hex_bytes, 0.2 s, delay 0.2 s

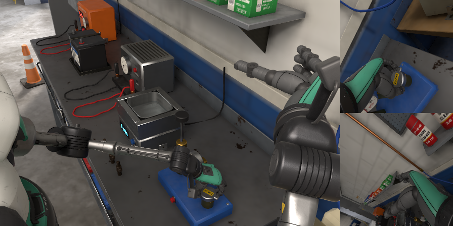R 162 216 461, -40 -6 92, 92 1 40, 96, tips 15 -12 123, 21 106 124, 4 106 125, -13 107 122, -28 104 102. L 123 827 727, -3 98 20, -99 0 -17, 46, tips 17 -16 124, 25 -77 126, 6 -78 126, -10 -41 57, -21 -40 52. Camera 1814, 0 57 82, 100 1 0

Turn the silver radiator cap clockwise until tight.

8008008008008008000008008008008008008008008008008008008008008008007FE81180089C7F6AF1AF37F08077F47FB80F7F68008008008008008007F87EA7EC
